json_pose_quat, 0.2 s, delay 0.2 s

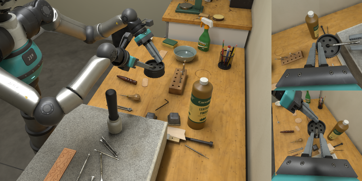R 466 196 340, 37 70 -61, 90 -43 4, 19. L 506 297 313, 66 -22 -72, -31 -95 1, 7. Camera 717 -630 929, -25 72 -64, 95 31 -3
{"right": {"position": [0.466, 0.196, 0.340], "rotation": [0.217, -0.756, -0.486, -0.382], "gripper": 0.019}, "left": {"position": [0.506, 0.297, 0.313], "rotation": [0.061, 0.917, -0.143, 0.368], "gripper": 0.007}}

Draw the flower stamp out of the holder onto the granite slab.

{"right": {"gripper": 0.015}, "left": {"rotation": [0.062, 0.916, -0.142, 0.369], "gripper": 0.000}}
